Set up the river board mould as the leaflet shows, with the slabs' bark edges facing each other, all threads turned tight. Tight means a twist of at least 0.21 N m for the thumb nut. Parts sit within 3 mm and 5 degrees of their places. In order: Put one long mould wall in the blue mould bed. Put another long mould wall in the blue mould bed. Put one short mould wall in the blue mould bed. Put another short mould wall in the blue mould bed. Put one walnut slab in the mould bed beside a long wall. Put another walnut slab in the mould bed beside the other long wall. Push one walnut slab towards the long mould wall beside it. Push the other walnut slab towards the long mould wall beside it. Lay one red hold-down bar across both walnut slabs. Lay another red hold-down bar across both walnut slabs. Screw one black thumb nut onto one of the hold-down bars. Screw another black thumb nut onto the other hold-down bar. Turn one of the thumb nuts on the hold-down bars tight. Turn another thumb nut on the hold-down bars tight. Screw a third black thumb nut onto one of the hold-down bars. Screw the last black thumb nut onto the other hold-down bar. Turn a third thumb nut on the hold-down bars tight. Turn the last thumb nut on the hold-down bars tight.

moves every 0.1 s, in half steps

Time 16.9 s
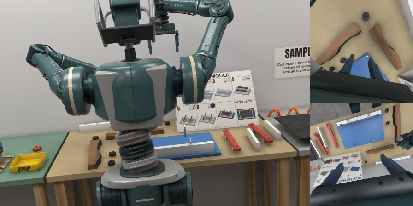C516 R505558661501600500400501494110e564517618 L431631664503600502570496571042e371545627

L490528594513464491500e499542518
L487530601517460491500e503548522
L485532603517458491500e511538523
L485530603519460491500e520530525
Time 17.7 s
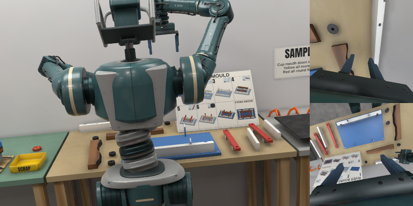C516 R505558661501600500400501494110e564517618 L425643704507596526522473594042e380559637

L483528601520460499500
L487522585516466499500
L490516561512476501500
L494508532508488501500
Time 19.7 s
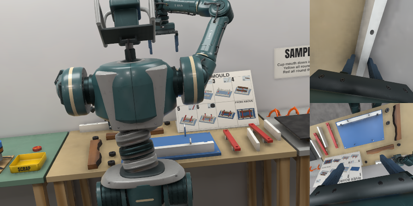C516 R505558661501600500400501494102e564517618 L421661725497591540495459591034e392577644

R500500500500500500460 L500500500500500500463
R500500500500500500460
R500502504500500500460
R500502506500500500460
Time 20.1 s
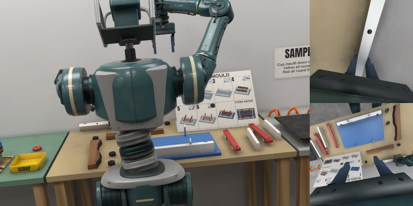C516 R505558660501600500400501494066e564517618 L422659725497591541495459591024e392576644

R500500504500500500460
R498500502
hold
hold
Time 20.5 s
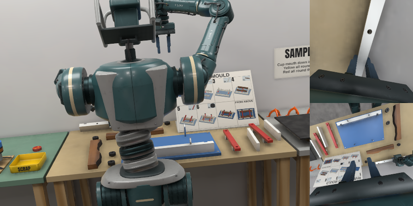C516 R505558660501600500400501494031e564517618 L422659725497591541495459591023e392576644

hold
hold
R512510503498510500500 L498496502
R536528504498526500500 L498468502
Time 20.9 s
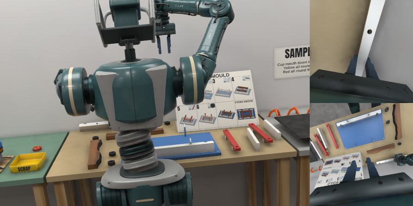C516 R506560661501600500400501499031e565518618 L421659725497592540495460591023e391576644

R562546506500544500500 L500434502
R582560501500560500500 L504406500
R592568500500566500500e574544479 L509404487500506498500
R596572504500570500500e579560481 L516408469498514498500
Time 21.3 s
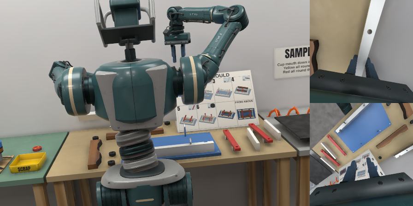C516 R523573661500600500409500541031e577524614 L422641724499592540497460591023e387566642

R596572504500572500500e575568481 L528430440494526500500
R596572502500572500500e570574478 L544460407492538501500
R594572502500570500500e562574474 L555486385490546501500
R594572504500570498500e556576472 L558498377490550501500
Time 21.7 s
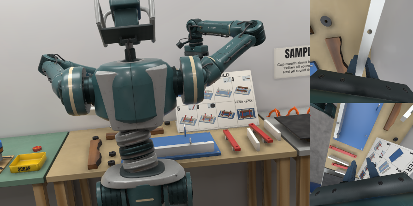C516 R543588662499600500442500581031e593539609 L432634704508594534524465591023e379557636

R594572504498570498500e550576469 L558500377490552503500
R594572504498570500500 L556500377490550503500
R594572502500570500500e536574464 L558500375490552503500
R594572502500570498500 L556502375490552505500
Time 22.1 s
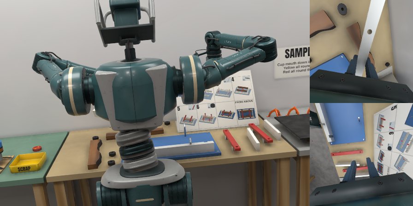C516 R563603663499600499489501599031e602555602 L444634678516596523557472577023e374554632

R594572504500570498500 L558500383490554507500
R596572504500570498500 L561500392492560507500e523488512
R594572504500568498500 L564500416494564506500e539492521
R594572504500568498500e510544471 L562500444494566506500e546500527
